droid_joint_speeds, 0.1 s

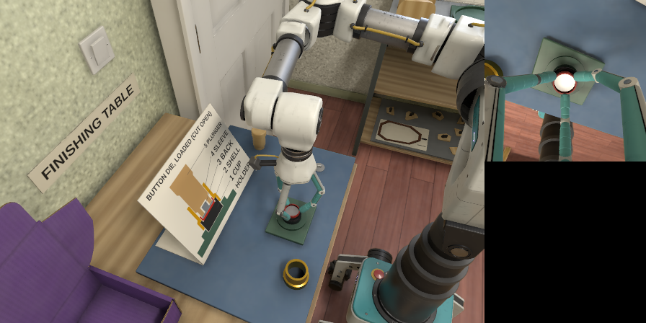R joints 101 10 -93 106 -86 87 13, 369 113 62, 0 0 -100, -12 -99 0, 31, tips 0 -22 199, 18 11 199, -20 12 199. Torso joints 271. Camera 244 559 772, 31 -57 -76, -91 -42 -6

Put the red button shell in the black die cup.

[-0.02, 0.01, -0.02, 0.00, -0.03, -0.02, 0.00, 0.91, 0.000, 0.000, 0.000, 0.000, 0.000, 0.000, 0.000, 0.000, 0.000, 0.000]
